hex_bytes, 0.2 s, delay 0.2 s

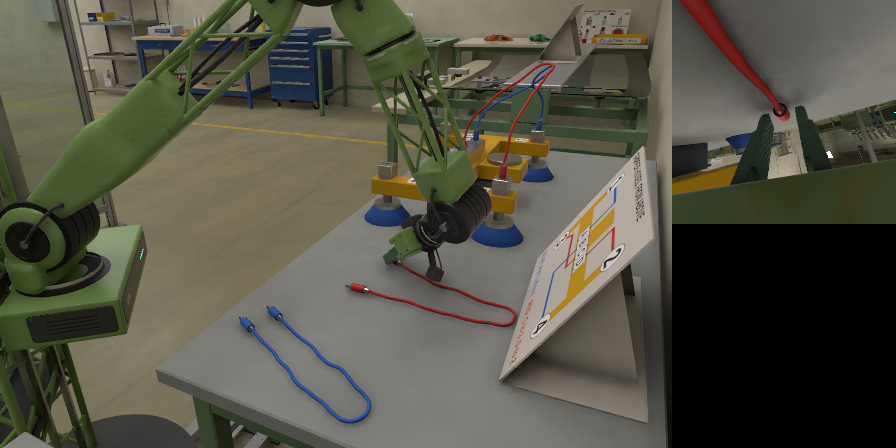R 104 520 991, -42 68 60, -82 0 -57, 30. Base. Camera 533, -1 40 91, 100 4 0

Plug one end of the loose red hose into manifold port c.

8017FC801800800800B72800800800
